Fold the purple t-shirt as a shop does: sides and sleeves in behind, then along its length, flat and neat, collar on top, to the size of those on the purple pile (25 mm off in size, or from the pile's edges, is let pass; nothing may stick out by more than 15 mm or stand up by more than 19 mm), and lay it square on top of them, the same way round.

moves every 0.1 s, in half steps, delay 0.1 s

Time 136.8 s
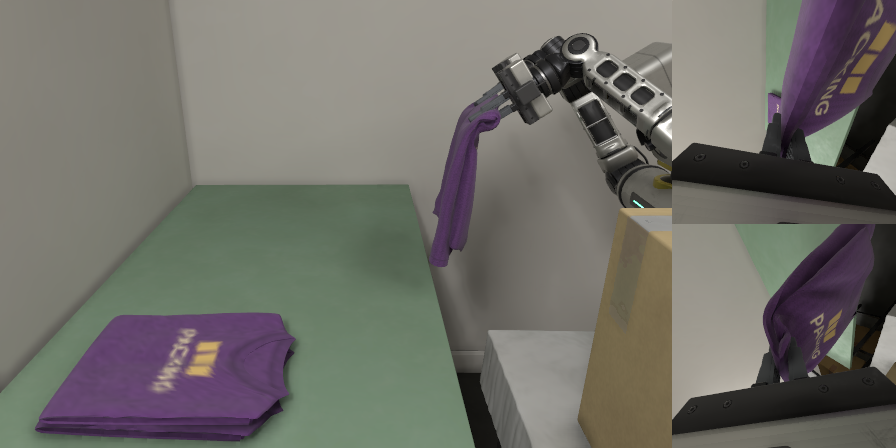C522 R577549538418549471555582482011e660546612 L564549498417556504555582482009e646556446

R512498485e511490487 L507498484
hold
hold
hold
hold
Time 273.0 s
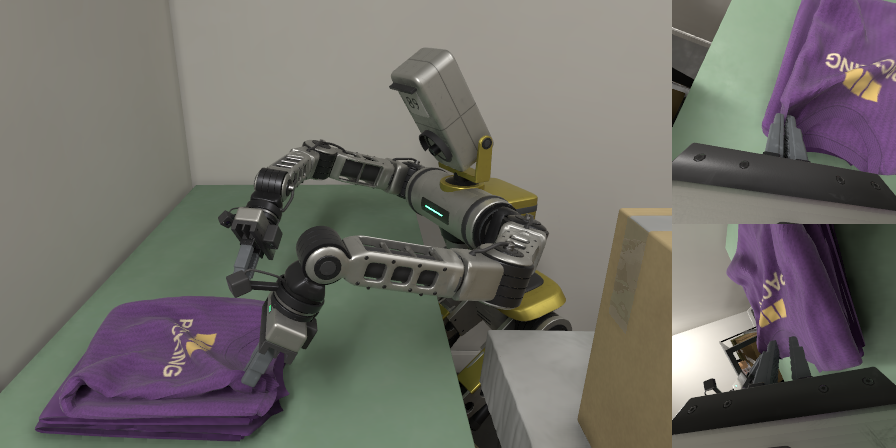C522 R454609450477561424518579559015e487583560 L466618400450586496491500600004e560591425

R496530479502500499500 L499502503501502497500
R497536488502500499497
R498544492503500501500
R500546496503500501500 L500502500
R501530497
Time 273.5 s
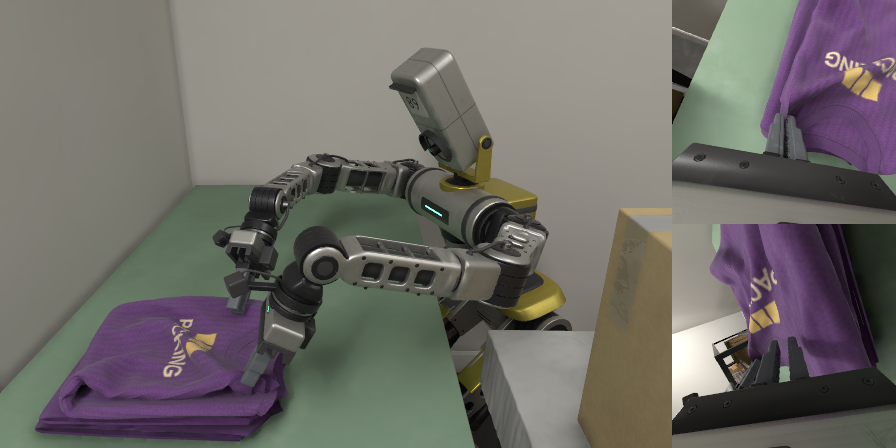C522 R454618444478564426518577561012e489590553 L466618400451587496492500600004e559591425

hold
R500500500
hold
R498502501
R500504504 L502500503
R500504507500498500500 L502500508
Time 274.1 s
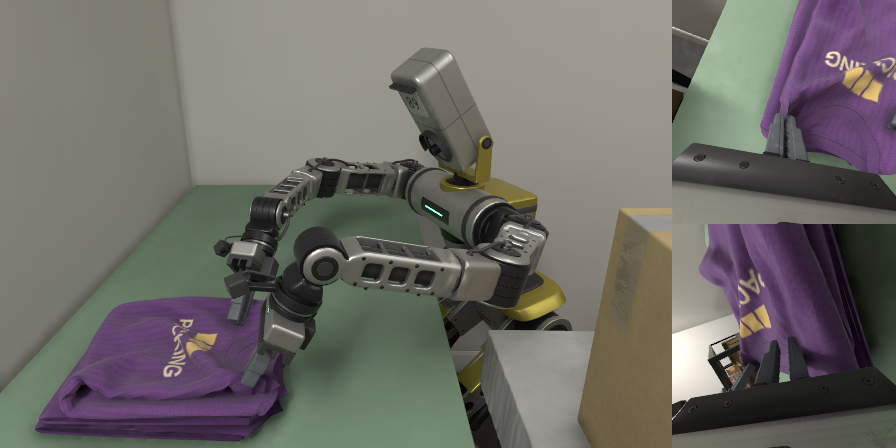C522 R454623444478564427518577562012e489591552 L466618400451587496492500600004e559591425

R499502510 L501500509
R502504511500498500500 L499500510501500497500
R500502512500498500500 L502500511
R498500513502496499500 L501500513
R501500513 L502500511500498500500
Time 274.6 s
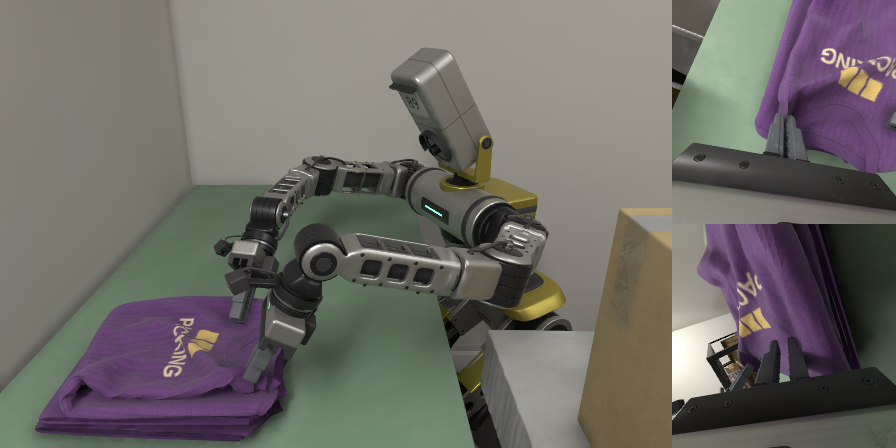C522 R454623447480564426517577562012e487591556 L467618403452587496492500600004e559591425

R501502513 L500500512501498497500
R499502514500498500500 L501500513
R499502514500496500500 L501502513
R500500516502496499500 L503502512
R500502516502496499500 L503500512501500497500
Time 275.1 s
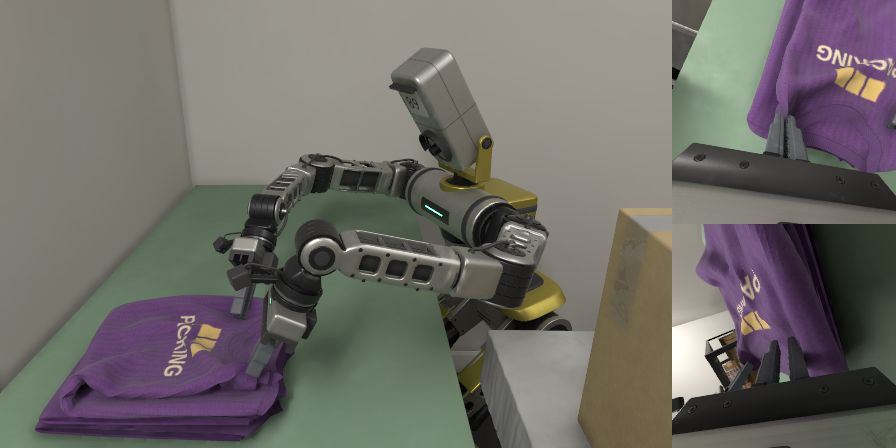C522 R454623450482564426515576563012e485591560 L467619406453588496491500600004e560591424

R500502516 L500500512
R500502516502498499500 L500500512
R499500514503496501500 L502500511
R499500514 L502500511499498498500
R501502513502498499500 L499500510
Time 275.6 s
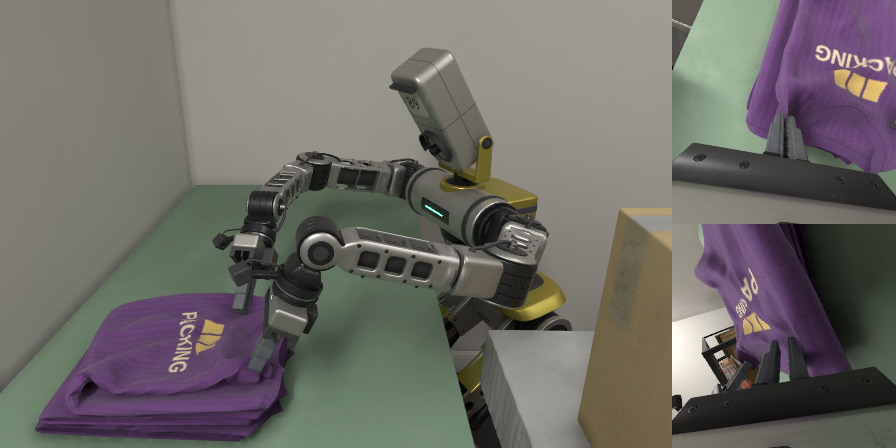C522 R454623454484565426513576564012e483591564 L467619409454589496491500600004e561591424

R500500512502498499500 L501500509
R500500507 L501502506502500499500
hold
hold
hold
R501484502
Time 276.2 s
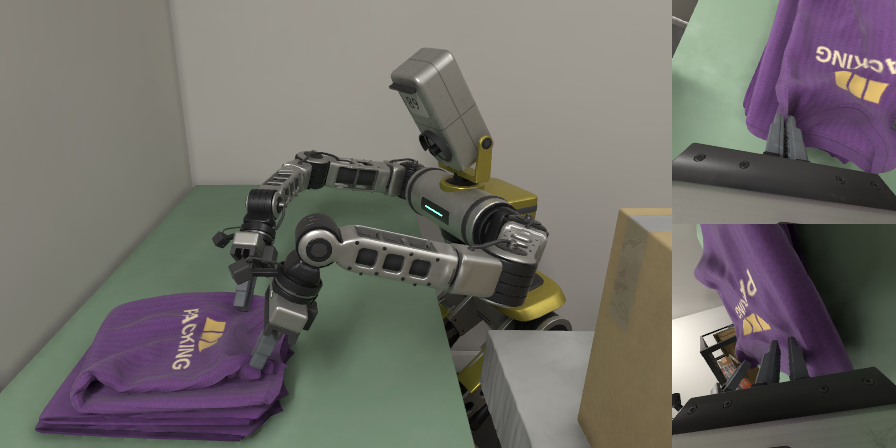C522 R454623456485566426513575564012e482590566 L467619411455589496490500599004e561590424

R499468503500500500503
R498460504498500501500
R498464504
R499472505496500500500
R499478510494500501507
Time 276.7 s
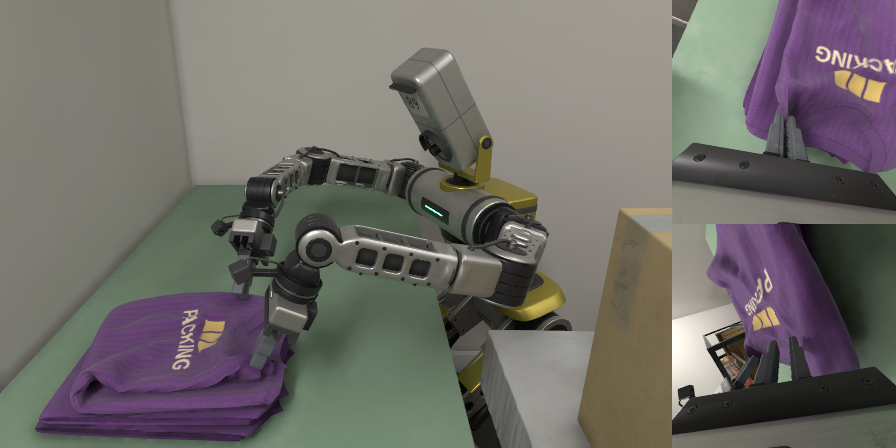C522 R453615457485565426513576564015e482587567 L467619411455589496490500599004e561590424

R495484519494498501500
R496488524491498501505
R495492531489498502500
R496492535489498502507
R495492538488498503500e488502557
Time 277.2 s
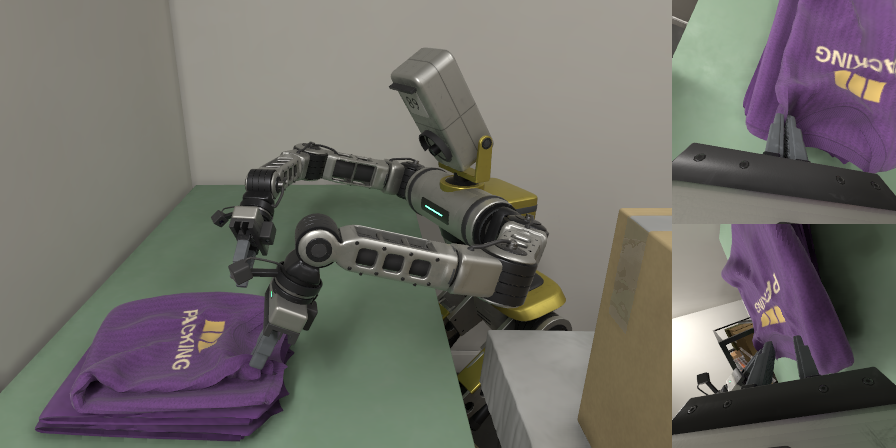C522 R453612462485560421511580559027e480587575 L467619411455589496490500599004e561590424

R495496538487496501506e488506554
R496500535488496500500
R498504534489498502507
R498506534489498502500
R496512535489496502505
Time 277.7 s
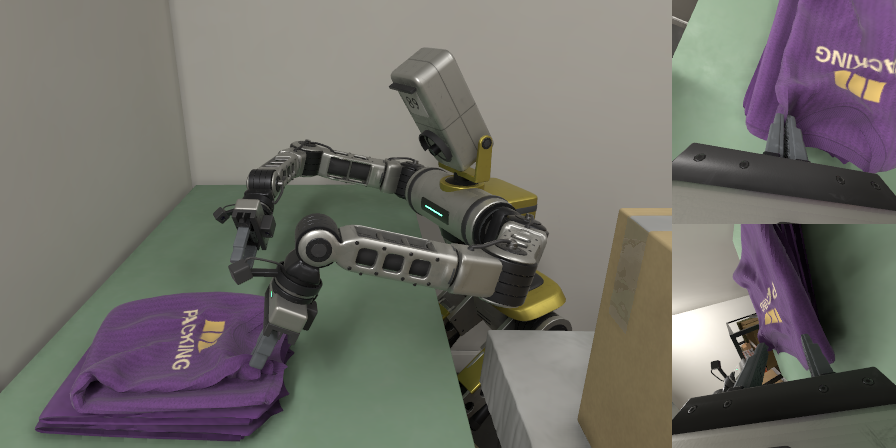C522 R452611473486549414508587549047e477590592 L467619411455589496490500599004e561590424

R497516530489496502500
R498518524489498502505
R499518517491498501500
R499520510491498501503
R500524504491498501500
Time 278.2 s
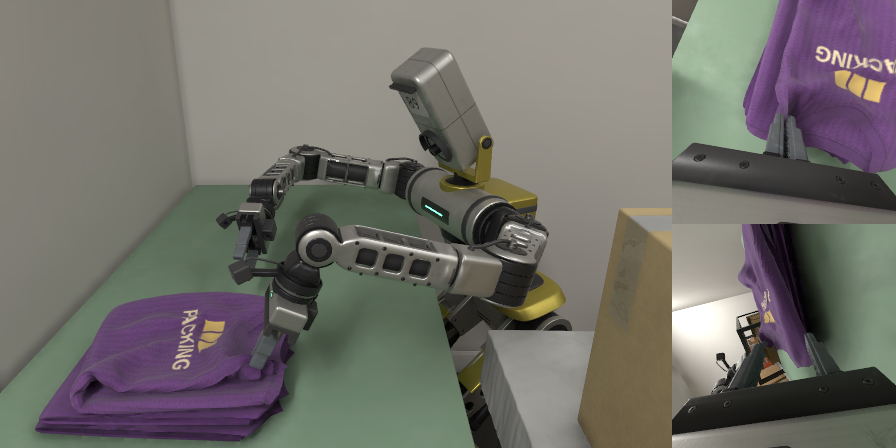C522 R451615480487541410506591541057e476596599 L467619411455589496490500599004e561590424

R502528503493496500500
R499528503494498501500
R499526503494498501500
R500516500
R500506500497500499503
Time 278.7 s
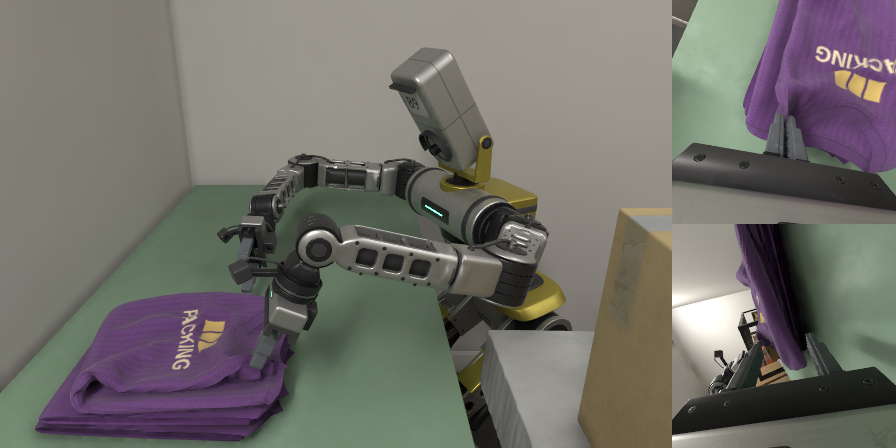C522 R451623481489535407504594534060e475604602 L467619411455589496490500599004e561590424

R502500499500500500500
hold
hold
hold
R497502488498500501495
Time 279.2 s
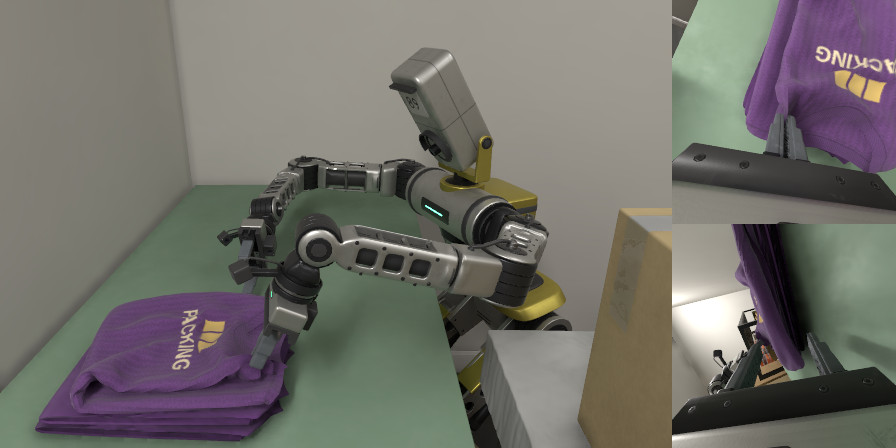C522 R451623481489534407504594534063e475604602 L467619411455589496490500599004e561590424

R496504474496498500500
R495504468
R493504469497498499497
R494502471
R495504473
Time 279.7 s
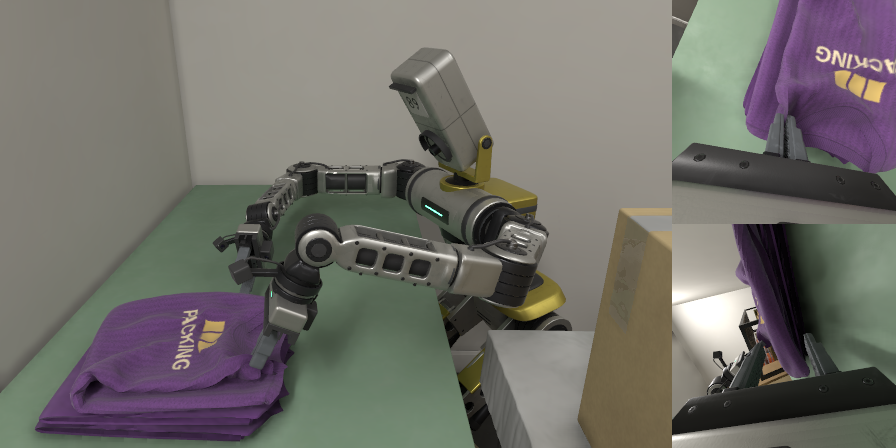C522 R450623475490532406504595532055e475607596 L468619411455589496490500599004e561590424

R495500473498500501500
R495500473498500501495
R496496474
R497490476500500500492
R497488483
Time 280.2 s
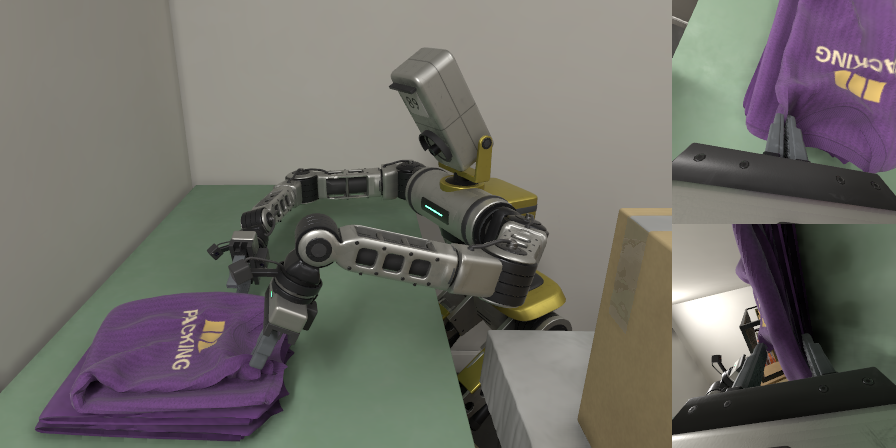C522 R449623467491531406503595531042e475609587 L467619411455589496490500599004e561590424

R498488489500500500488
R500494496
R502502499500500500490
R501508502
R500510504500500500490
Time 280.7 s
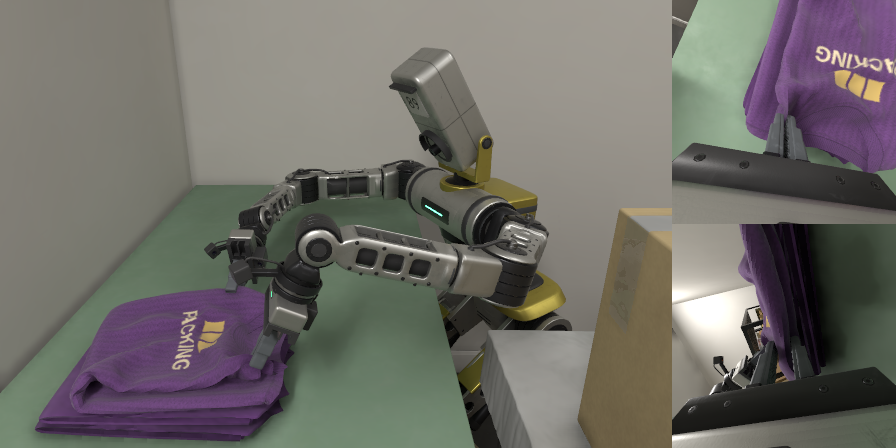C522 R448622465491531406503595531020e475608586 L467619411455589496490500599004e561590424

R500510504
R499510503500500500495
R499508503500500500495
R499506503
hold
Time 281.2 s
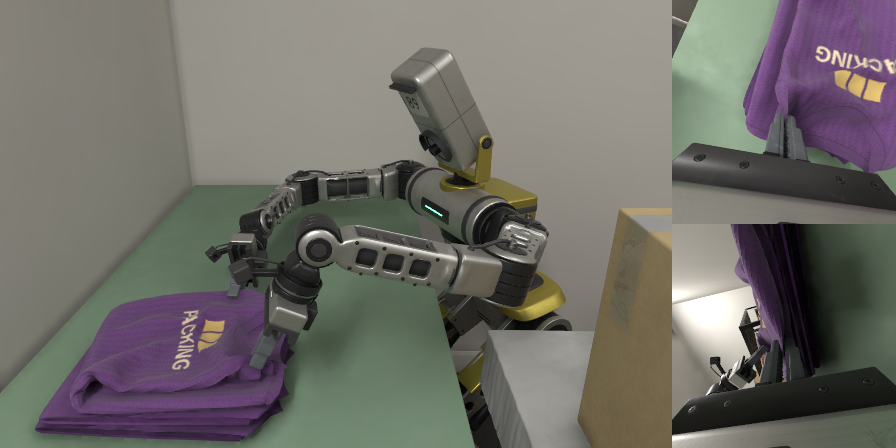C522 R448624466491531406503595531006e475610587 L467619411455589496490500599004e561590424

R500504500
R500502500
hold
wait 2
R500494500 L500500496
R501490497 L499500494
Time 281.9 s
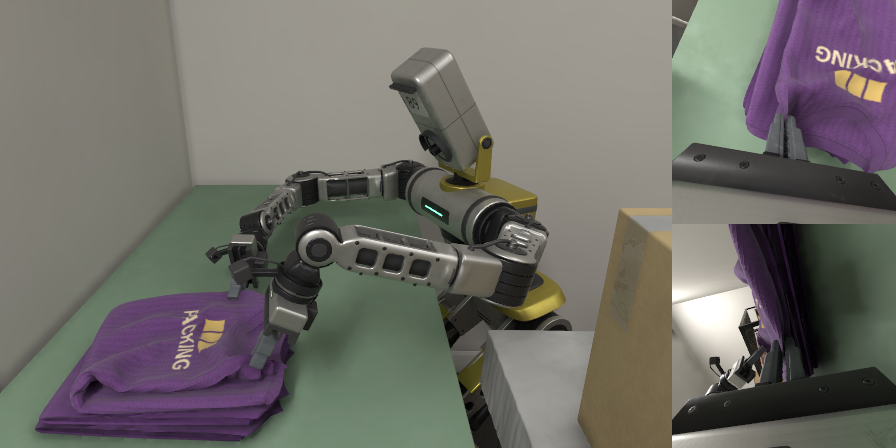C522 R448625466491531405503595531006e475610587 L467619411455589496490500599004e561590424

R501488495 L498500492
R501488495 L498500492499502503500
R501488495 L499500491
R500490493 L498498489
R501494490 L498498489
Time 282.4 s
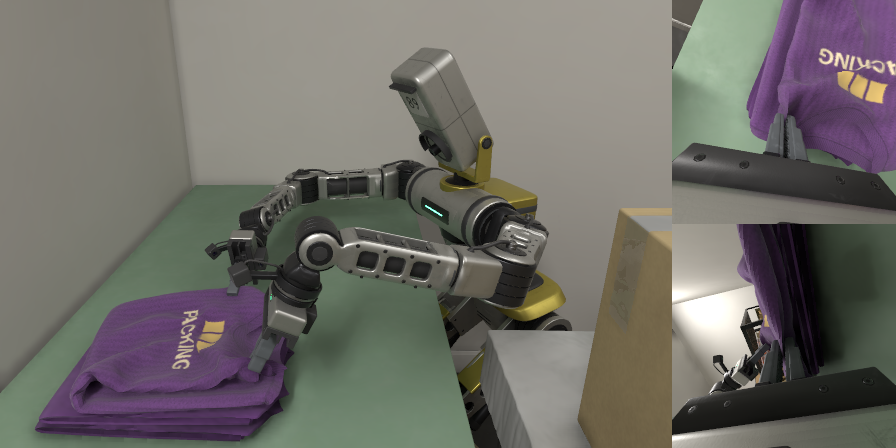C522 R449622465491531406503595531006e475608585 L467619408454589496491500600004e560591424

R501496490 L496500490
R502496487500502500500 L498500489499500503500
R501498486 L498500489
R501498483500502500500 L497500488
R500500484 L495500489
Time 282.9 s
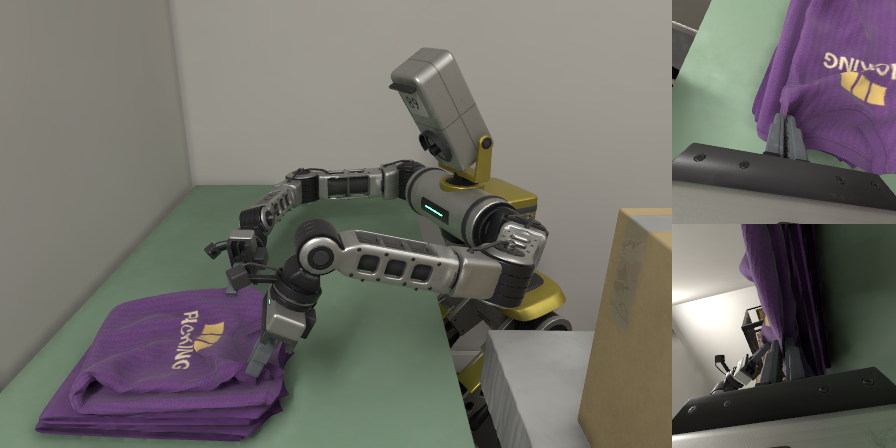C522 R449621461490532406503595531006e475607582 L467619405453588496491500600004e559591425

R501500486500502500500 L498500489499502503500
R501500486 L498500489
R501500486500502500500 L498500489
R501500486 L498500489
R501502486 L498500489
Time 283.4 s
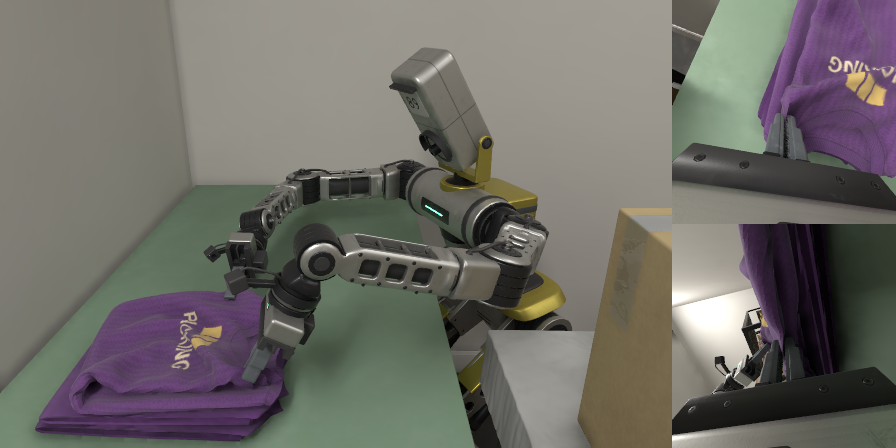C522 R449621458488532406504595531006e476606578 L466619403452587496491500600004e559591425

R500502488500502500500 L498500489501500502500
R500504488 L499500491
R500502488 L498500489
R500504488 L498500492498500501500
R499504491500502500500 L499500494
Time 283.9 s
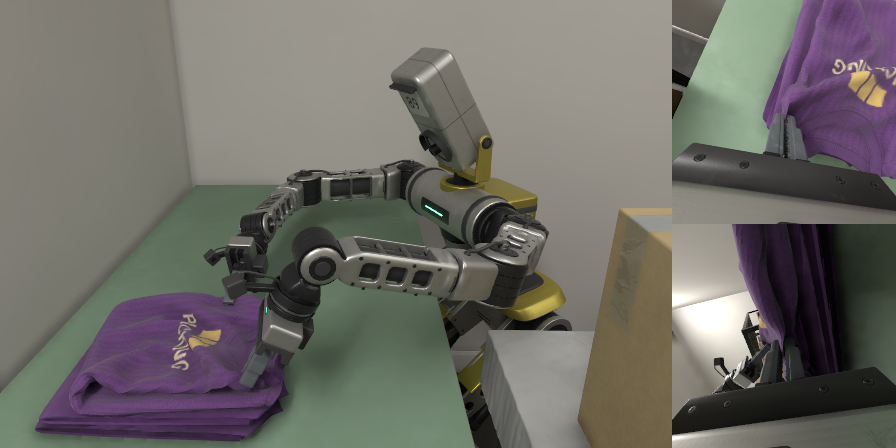C522 R449621454487532406504595531006e477606575 L465619400451587496491500600004e557591426

hold
R501500497
hold
hold
R499496498500500500512
R500494496500500500528
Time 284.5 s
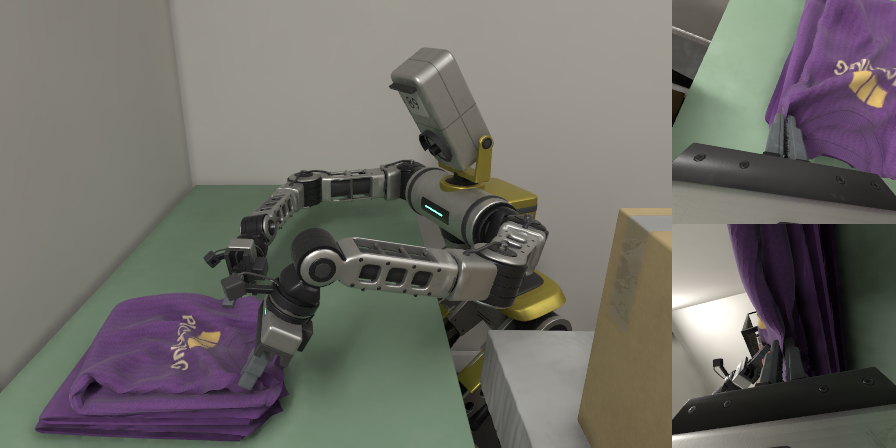C522 R449621453486532406504595531006e477606574 L465619399451587495491500600004e557591426

R500492496
R499490498500500500506
R499492505
R501498513500500500504
R501502521e494492520
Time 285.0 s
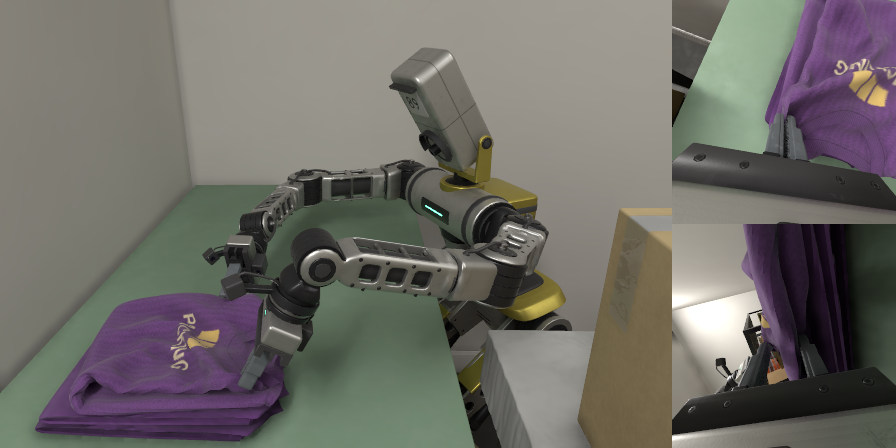C522 R449619453487532406504595531040e477605573 L465619399451587495491500600004e557591426

R503502524500500500504e494490529
R503500528e494490532
R503502531500500500504e494492532
R501502532e495496534 Le503496501
R503508536500498500505e495496538
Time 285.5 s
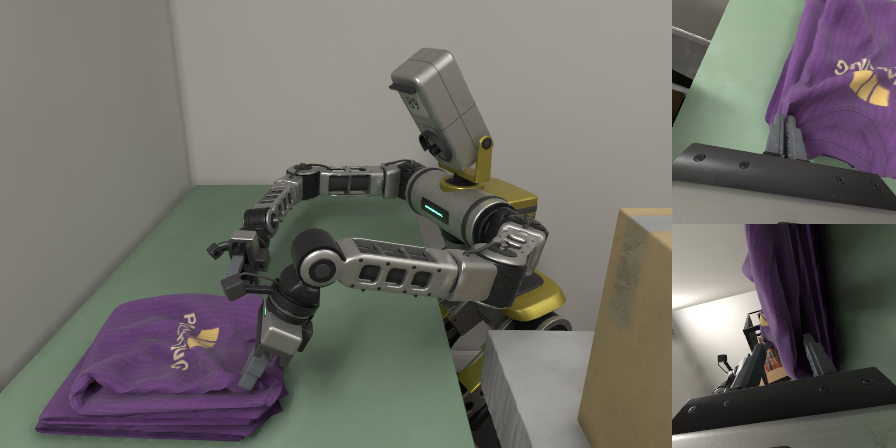C522 R449620460486531406504595531052e476602581 L465619399451587495491500600004e557591426

R504508542e495498541
R506508544500500500507
R508502544499502498500
R513498544499502498508
R517496546498502501500
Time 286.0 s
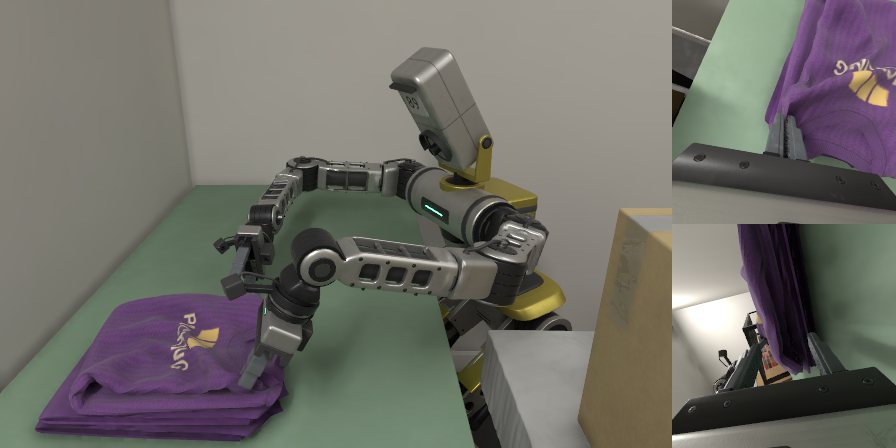C522 R451621471486531406505595531064e475600592 L465619399451587495492500600004e558591426

R519496550498504501508e507472550
R521496553497504499500
R522496555497502499509
R524498555496502500500
R526498554496502500508
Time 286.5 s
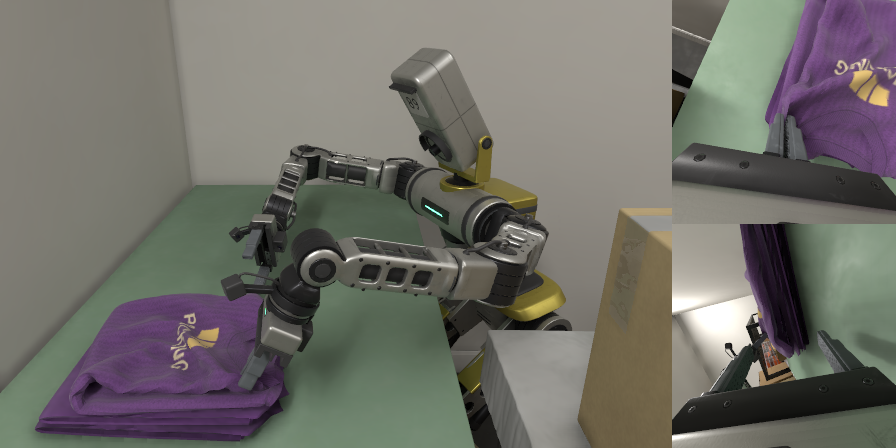C522 R456620486483528406505596528089e477599611 L465619399451587496492500600004e557591426

R526498554496502500500
R526496554496502500507
R527498552496502500500
R526500547496500500506
R526500543496500500500
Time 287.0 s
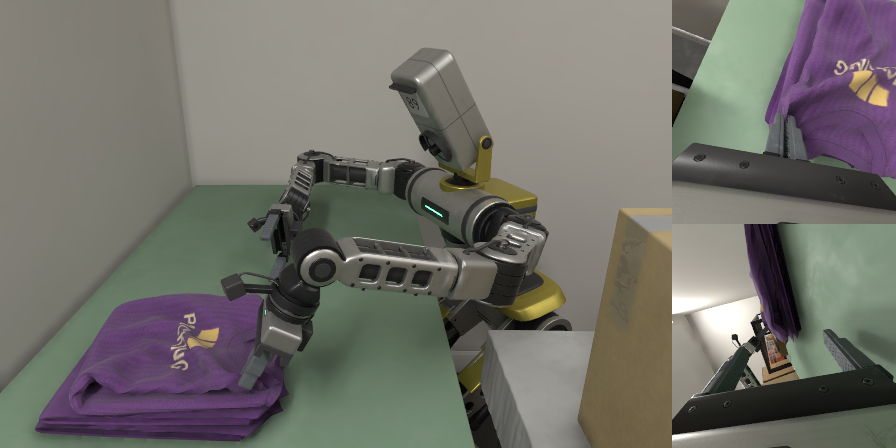C522 R463619499481525405505597524104e481605623 L465619399451587496492500600004e557591426

R523498538497500502500
R514500522498500501500
hold
hold
hold
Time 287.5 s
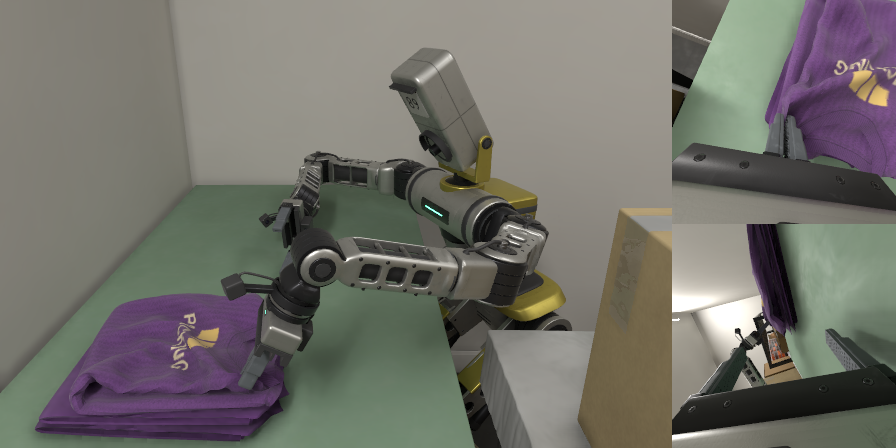C522 R467619507481522404504598522110e485608631 L465619399451587495491500600004e557591426

L499504498501502502500
L495510496
L495514496500504500500
L496512498
L495510496500502500500
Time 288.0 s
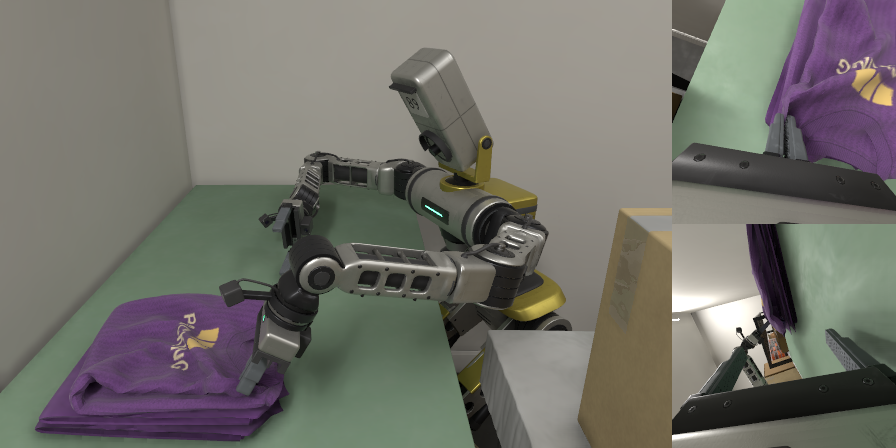C522 R467619507481522404504598522110e485608631 L464621399450587497494500600004e557592426

L495510496500502500510
L497508499
hold
L502500499
L502500499500500500512
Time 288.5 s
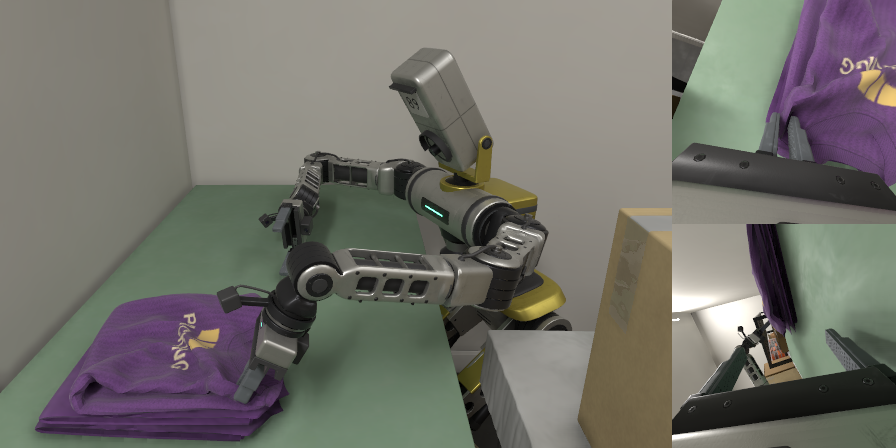C522 R467619507481522404504598522110e485608631 L464623398450587497495500600014e556593426

hold
L500500500500500500508
hold
L500498500
L507484500
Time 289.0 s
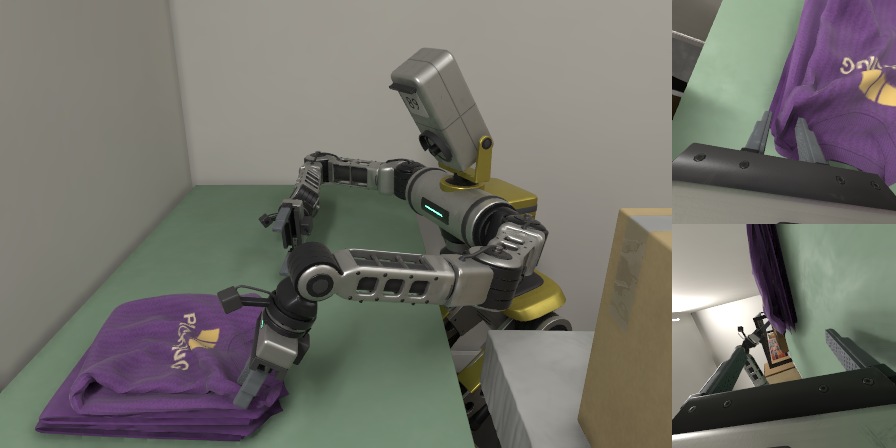C522 R467619507481522404504598522110e485608631 L464622398450587497495500600034e556593426

L514468501501500502500
L518458498500500504500
L513456499500500504500
L508454502499500505500
L502452508500500507500
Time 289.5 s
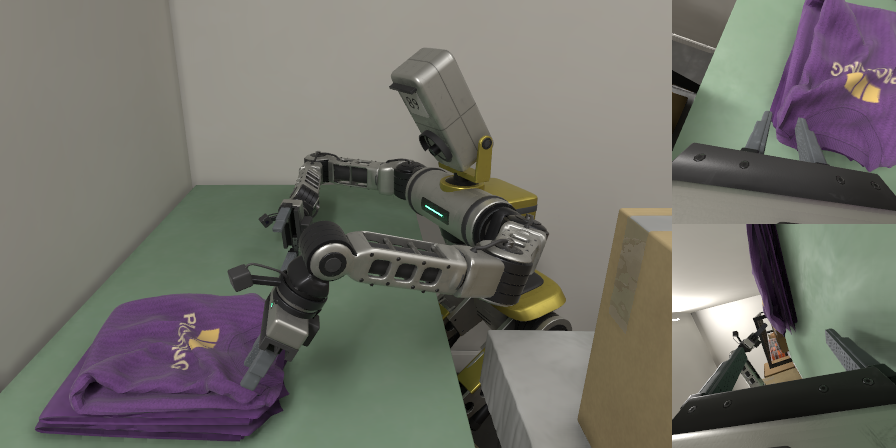C522 R467619507481522404504598522110e485608631 L467613398448585497495500600034e559590425

L503450512501500509500
L502448518499500510500
L502450522498498513500
L501452525498498513500
L501454525500498512500
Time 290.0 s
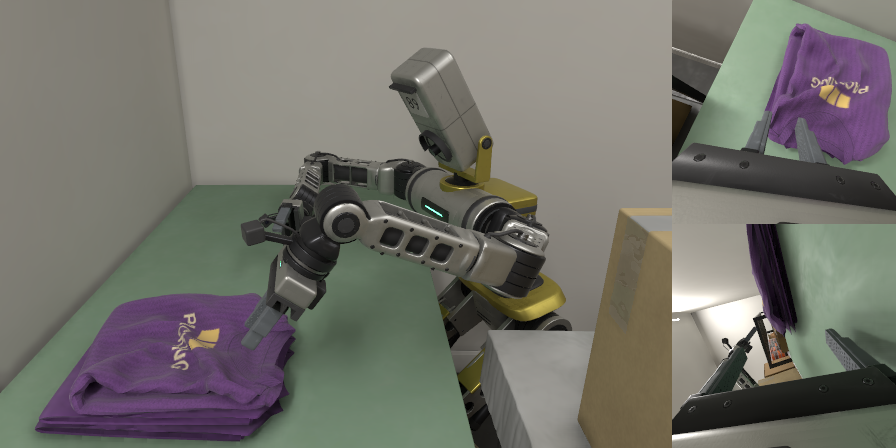C522 R467619507481522404504598522110e485608631 L468600402440580496494500600034e563586424

L498454527500498512500
L495458526498498513500
L492462529498498513497e512484500
L489464528500498512500
L486466527499498510500
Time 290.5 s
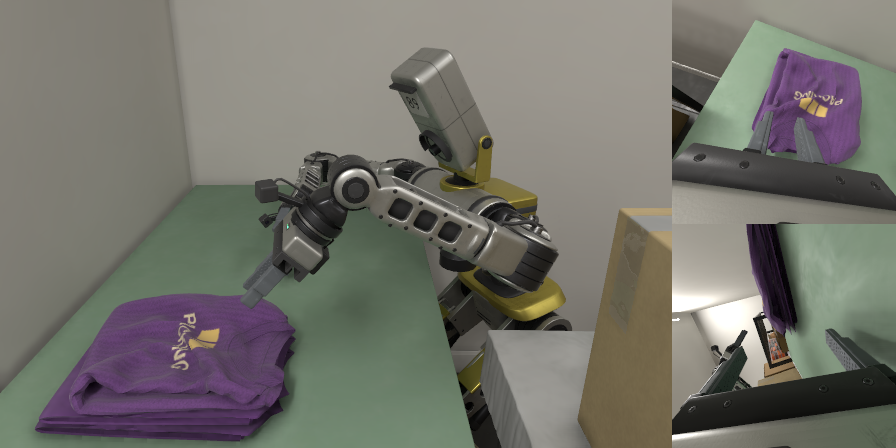C522 R467619507481522404504598522110e485608631 L467588410431572494492500600031e567583424

R500500500 L483472527499498510500
L487476524501498509500
L493484516
L499494505499500503500
hold
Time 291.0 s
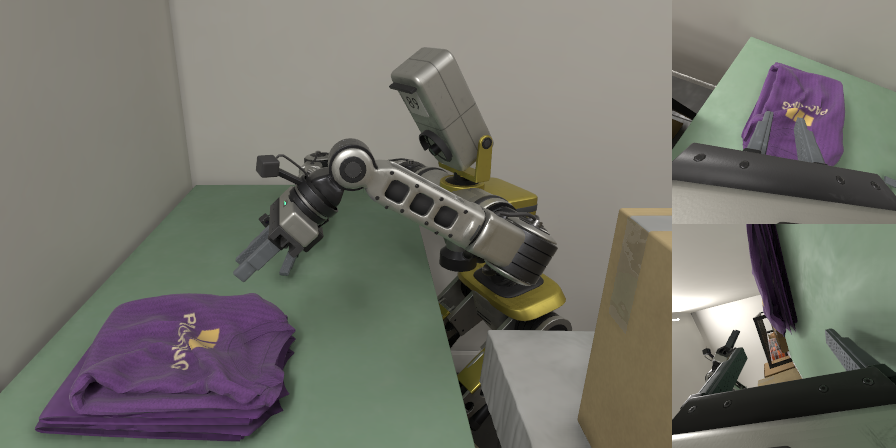C522 R467619507481522404504598522110e485608631 L464582416427568493490500600031e566581425

L499502498
hold
R501500497 L502500499 B500500499
L505500497500498500500 B500500498
R501500497 L504500495 B500500496
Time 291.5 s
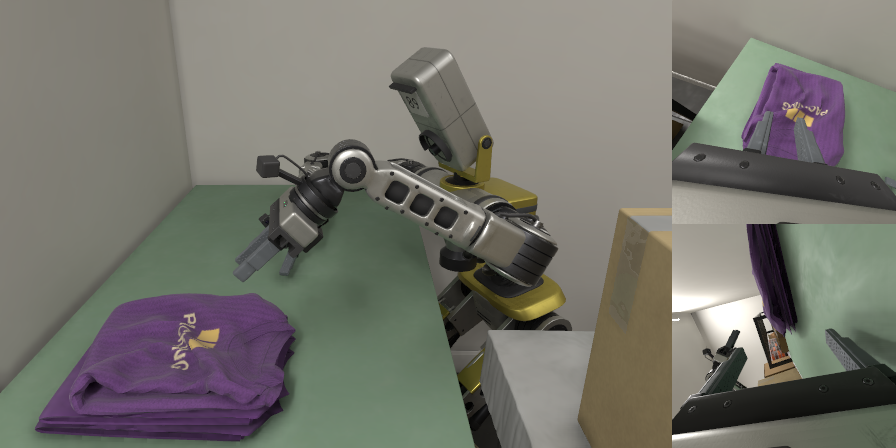C522 R467619507480522404504598522110e485608631 L464582415426567493490500599031e567581425

R502500496500498500500 L504500495 B500500494
R501500495 L506500494 B500500493
R502500492500498500500 L509500492500498500500 B500500491
R504500488500498500500 L513500490500496500500 B500500489
R504500488500496500500 L515500486 B500500488
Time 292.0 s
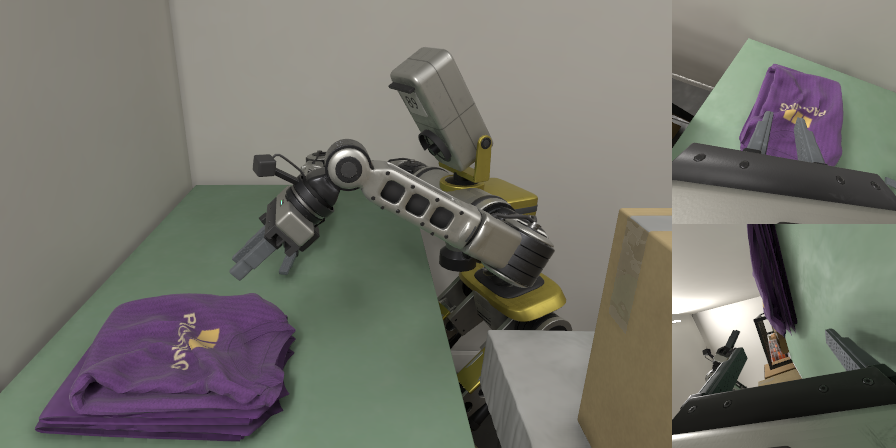C522 R467619508479522405505598522110e486608632 L462582417426567494491500600031e565582424

R505500485500496500500 L517500482499496498500 B500500487
R506500482500496500500 L522500482500496500500 B500500485
R506500480500496500500 L524500481500494500500 B500500484
R508500479500494500500 L525500475500494500500 B500500483
R509498476500494500500 L525500475500494500500 B500500482
